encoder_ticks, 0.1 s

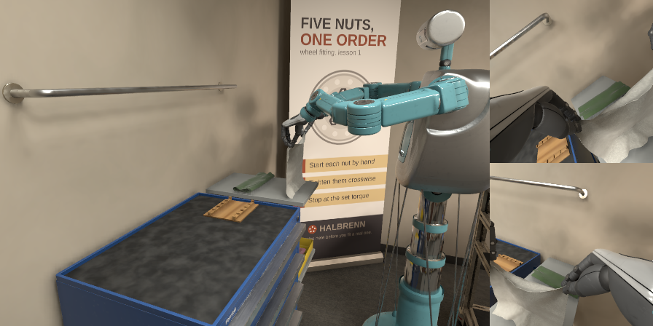R joints 91 37 -98 102 48 -41 94, 553 -47 1203, 10 53 -84, 99 1 12, 0, tips 14 44 125, 22 50 125, 7 52 127. L joints 76 45 -74 106 46 -69 65, 550 173 1191, 11 -14 -98, -99 -1 -11, 0, tips 16 -40 125, 23 -52 126, 4 -44 123. Torso joints 491. Base. Camera 181 1424 1439, 40 -88 -24, -91 -42 -1
3081,2473,938,3205,2589,1579,3122,0,14,44,125,22,50,125,7,52,127,2914,2563,1204,3252,2574,1261,2793,0,16,-40,125,23,-52,126,4,-44,123,491,0,0,2048

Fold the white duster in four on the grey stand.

3069,2457,935,3162,2597,1603,3102,0,18,73,111,18,30,116,5,41,121,2907,2544,1201,3207,2572,1282,2774,0,18,-70,112,18,-30,116,5,-40,121,491,0,0,2048
